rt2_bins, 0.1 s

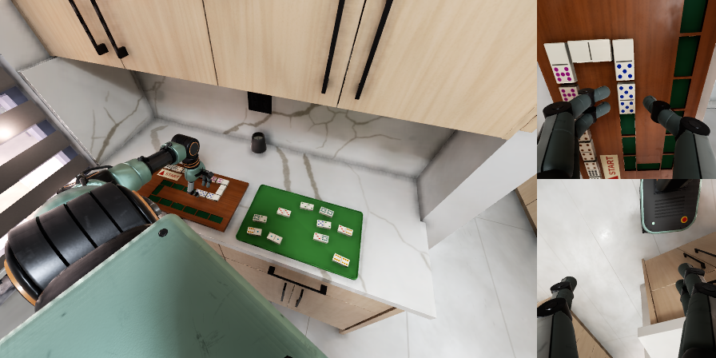R 228 -271 119, 0 -10 -99, 5 99 -10, 126, tips 0 -75 146, 12 74 147, -12 74 147. L 356 625 60, 0 0 -100, -97 -25 0, 42, tips 0 30 146, 12 -29 147, -12 -29 147. Base. Head 40 50. Camera 110 52 783, 49 42 -76, 64 -77 0

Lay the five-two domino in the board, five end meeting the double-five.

0 128 128 128 128 128 128 0 128 128 128 128 128 128 128 128 128 134 116 129 128 128 109 167 128 128 128 128 128 128 128 128 128 128 128 128 128 128
